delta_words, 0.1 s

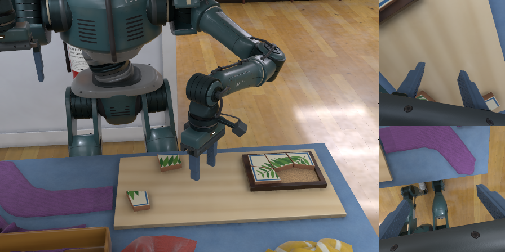R -401 468 921, 0 100 0, -99 0 -17, 110. L 28 667 842, 0 100 0, -60 0 -80, 55. Base. Camera 738, 0 55 84, 100 1 0

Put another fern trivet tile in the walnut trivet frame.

R right 0 tipaway 0 L left 59 near 23 cw 15
